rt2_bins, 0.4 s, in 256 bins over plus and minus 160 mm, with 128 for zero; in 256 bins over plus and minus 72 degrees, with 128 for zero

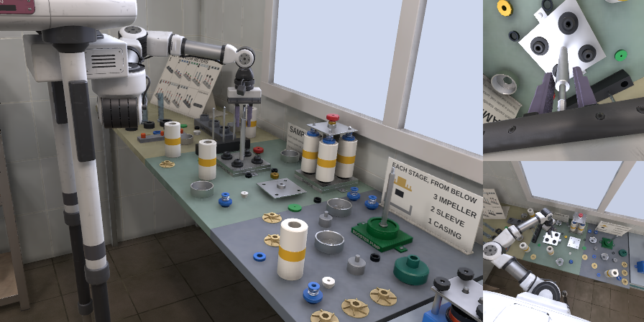R 694 146 161, 1 -1 -100, -92 39 -1, 28. Base. Camera -38 -1109 588, 47 80 -36, 87 -49 4

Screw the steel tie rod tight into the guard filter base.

0 128 129 128 128 128 128 233 128 128 128
